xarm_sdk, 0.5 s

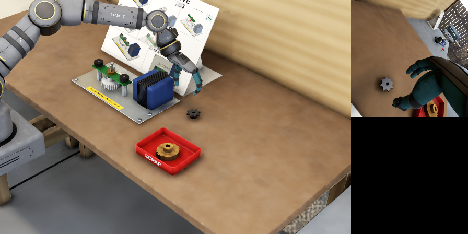R 581 -255 107, -1 1 -100, 21 -98 -1, 55, tips 12 5 104, 20 73 105, 5 73 105. Base. Camera -466 -1299 1058, 56 58 -58, 73 -68 2
arm.set_servo_cartesian([581.5, -255.1, 106.8, -179.6, 0.4, 12.0])
arm.set_gripper_position(584)
arm.move_thumb(12.4, 5.4, 104.2)
arm.move_index(20.2, 73.3, 105.1)
arm.move_middle(5.4, 73.5, 105.0)
base.move(0.0, 0.0, 0.0)

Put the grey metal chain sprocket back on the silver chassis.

arm.set_servo_cartesian([594.3, -279.0, 54.9, -179.9, 0.0, 16.8])
arm.set_gripper_position(590)
arm.move_thumb(12.0, 5.0, 104.9)
arm.move_index(20.6, 74.1, 105.5)
arm.move_middle(5.4, 73.5, 104.9)
base.move(0.0, -0.1, 0.0)
